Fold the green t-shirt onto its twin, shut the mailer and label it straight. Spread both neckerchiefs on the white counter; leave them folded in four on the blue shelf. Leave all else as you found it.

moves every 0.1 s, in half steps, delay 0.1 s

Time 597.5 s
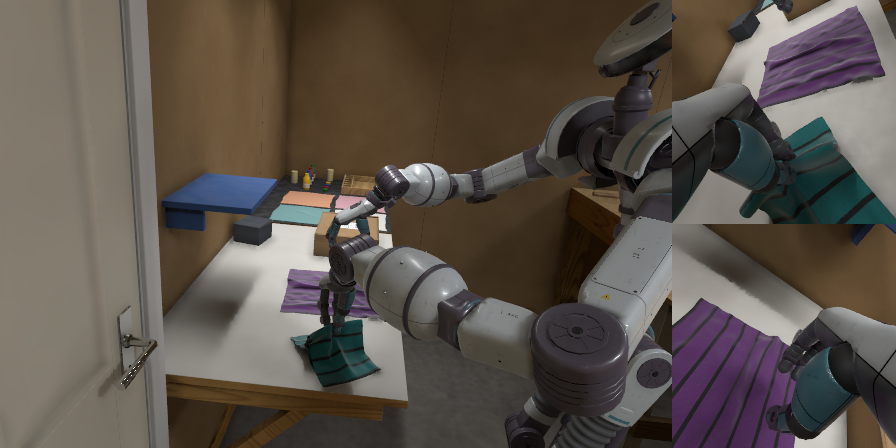C518 R520634595500600500400500508046t521525653i530591654m506591654e636591664 L510643498500600500538500408000t521453654i530435655m505438654e589586386

L500486500
L500490500
L500496500
hold
hold
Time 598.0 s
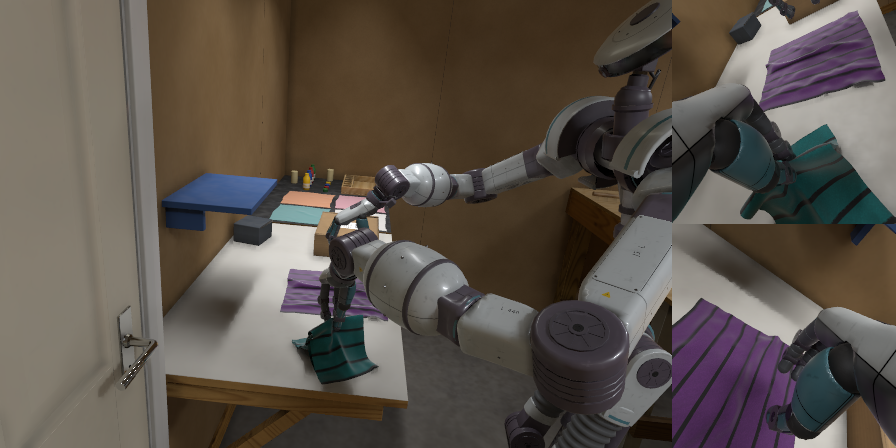C518 R520634595500600500400500508046t521525653i530591654m506591654e636591664 L510641498500600500538500408000t521453654i530435655m505438654e588585386

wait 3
L502492500
L502484500
L500478500
L498476500
L498470498
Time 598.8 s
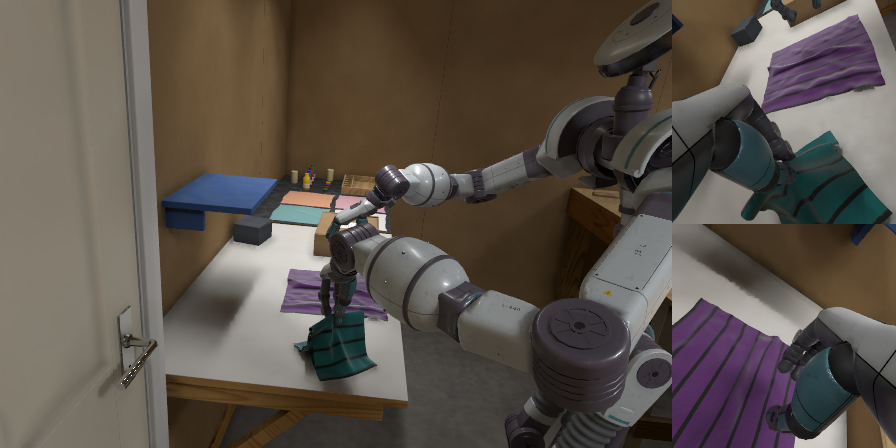C518 R520634595500600500400500508046t521525653i530591654m506591654e636591664 L510637499500600500538500408000t521453654i530435655m505438654e588584386

L500466498e492480495
L500462500
L500460502
L500460502500498498500
L500462500500496498500
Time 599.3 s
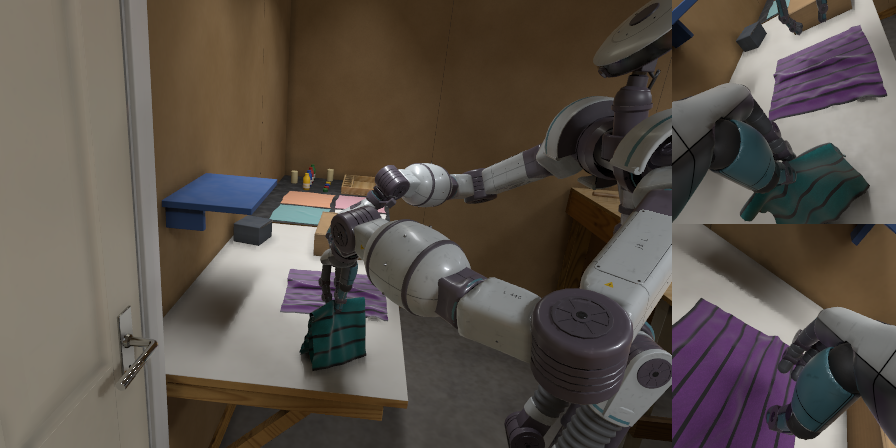C518 R520634595500600500400500508046t521525653i530591654m506591654e636592664 L510628498500600500538500408000t521453654i530435655m505438654e586580384

L498464502500490500500
L498466504500482500500
L498470506500478500500
L496470506500478500500
L495472510500478500500
